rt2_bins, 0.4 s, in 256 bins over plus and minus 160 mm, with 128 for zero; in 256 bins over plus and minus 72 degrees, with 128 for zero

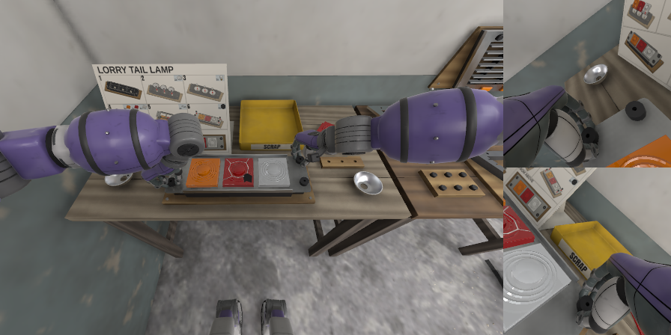R 469 -156 59, 0 0 -100, 94 35 0, 18, tips 15 29 124, 24 62 125, 6 63 124, -10 43 56. L 386 236 58, 0 -1 -100, 5 -100 1, 18, tips 15 -29 124, 24 -63 125, 6 -62 124, -10 -43 56. Base. Head 0 54. Camera 113 -1 511, 58 0 -81, 0 -100 0

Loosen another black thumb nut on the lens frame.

0 128 128 128 128 128 120 200 126 109 134 130 137 131 128 137 131 128 128 128 128 128 127 128 128 121 199 126 145 134 130 119 131 128 120 130 128 128 128 128 128 128 128 128
